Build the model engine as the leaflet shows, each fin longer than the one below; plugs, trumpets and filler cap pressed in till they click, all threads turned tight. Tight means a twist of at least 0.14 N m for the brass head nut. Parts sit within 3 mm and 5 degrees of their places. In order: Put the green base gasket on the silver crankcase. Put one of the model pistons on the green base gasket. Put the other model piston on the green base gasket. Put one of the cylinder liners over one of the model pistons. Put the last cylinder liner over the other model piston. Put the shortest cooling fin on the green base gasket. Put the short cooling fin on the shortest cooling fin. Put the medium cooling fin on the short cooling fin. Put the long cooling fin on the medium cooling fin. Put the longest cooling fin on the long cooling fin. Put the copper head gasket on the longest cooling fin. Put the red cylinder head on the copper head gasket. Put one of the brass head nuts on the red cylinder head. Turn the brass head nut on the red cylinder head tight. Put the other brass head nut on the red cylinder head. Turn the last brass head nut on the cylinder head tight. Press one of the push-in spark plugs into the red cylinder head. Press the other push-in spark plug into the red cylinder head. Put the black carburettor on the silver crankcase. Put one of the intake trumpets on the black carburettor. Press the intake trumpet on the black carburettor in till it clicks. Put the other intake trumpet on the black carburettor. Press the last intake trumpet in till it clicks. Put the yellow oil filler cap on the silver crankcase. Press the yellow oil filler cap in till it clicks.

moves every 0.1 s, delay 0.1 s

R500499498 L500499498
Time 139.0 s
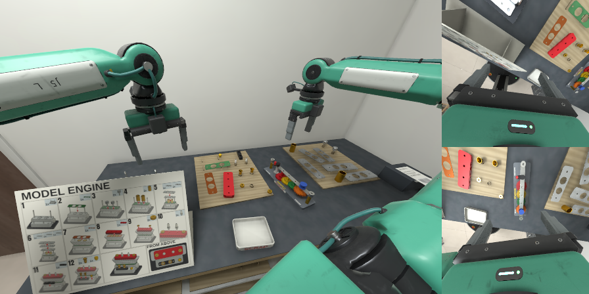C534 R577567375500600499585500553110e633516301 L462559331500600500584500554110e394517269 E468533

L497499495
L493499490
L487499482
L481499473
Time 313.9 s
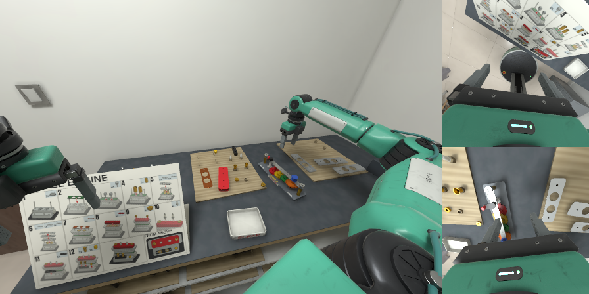C534 R590601409499600500590501543066e630559326 L428562286500600500584500554110e359524227 E468533

R558513511501509499500
R557517510501511499500
R547524508500510499500
R531535505500506499500
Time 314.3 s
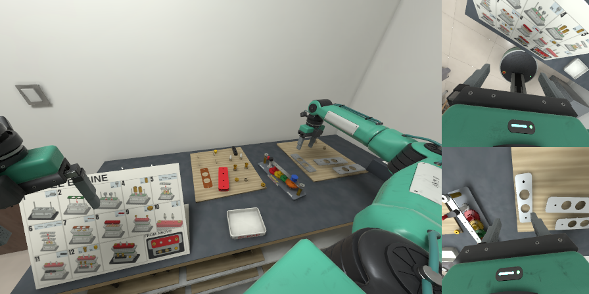C534 R616609414499600500596501529066e633560322 L428562286500600500584500554110e358524227 E468533

R515538503
R505534500
R500525499501500500500
R499517499
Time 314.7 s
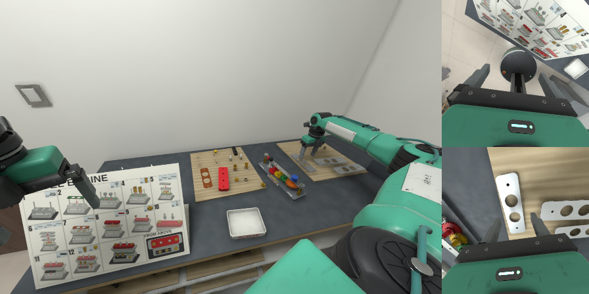C534 R622623415500600499597500526066e633561322 L428562286500600500584500554110e358524226 E468533

R499508499
hold
hold
hold
R500499499
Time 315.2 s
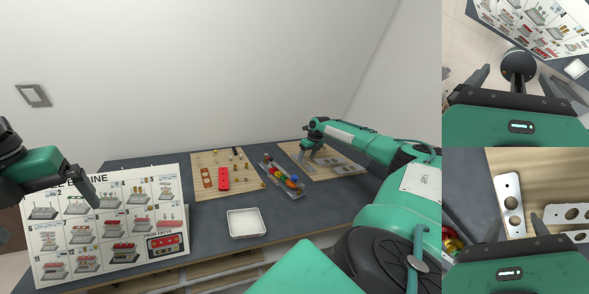C534 R622629415500600500597500526066e633562323 L428562286500600500584500554110e358524227 E468533

hold
hold
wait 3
R497503500
R495508501500499499500
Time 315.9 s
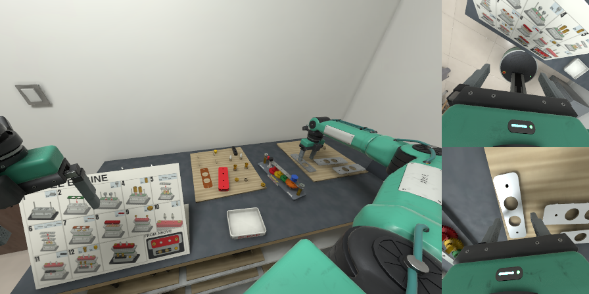C534 R622629415500600500597500526066e633562323 L428562286500600500584500554110e359524227 E468533

R496510501
R497510500
R499509499
R500507499
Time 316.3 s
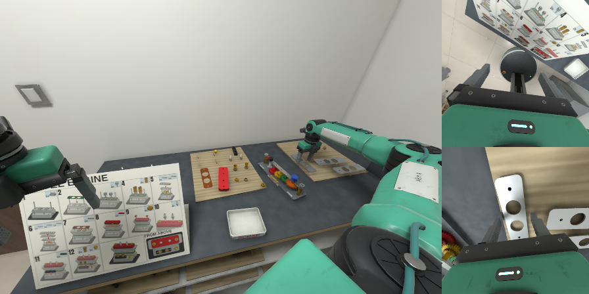C534 R620633416501600500596499527066e632562324 L428562286500600500584500554110e359524227 E468533

hold
hold
R499498499500500500460
R500498499500500500460
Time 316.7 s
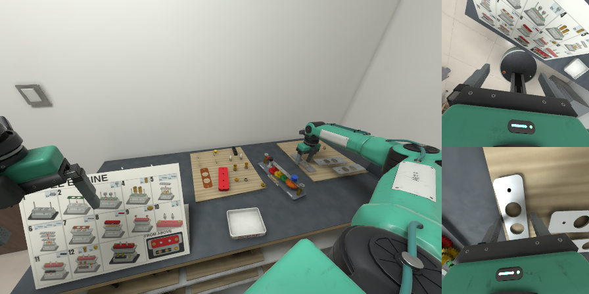C534 R620636416501600500596499527066e631562325 L428562286500600500584500554110e359524227 E468533

R500499499500500500460
R500499498500500500490
R499499498500500500490
R500499499500500500490
R500499499
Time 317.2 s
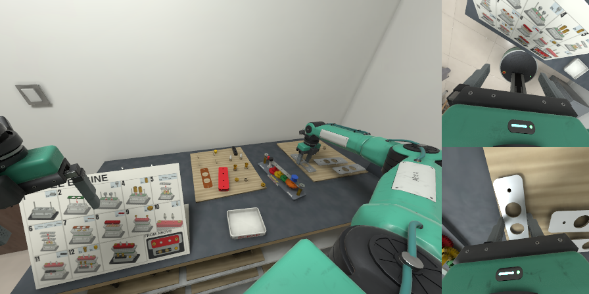C534 R620636416501600499596499527049e631562325 L428562286500600500584500554110e359524227 E468533

hold
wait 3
R499493499
R499485499
R500475498
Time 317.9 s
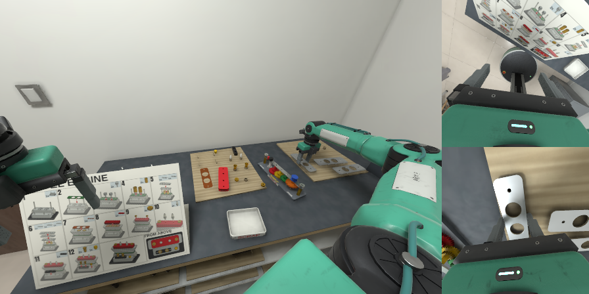C534 R620634416501600499596500527049e631562325 L428562286500600500584500554110e358524227 E468533

R499467497
R492457497
R482451496500499500500
R466456493500494500500
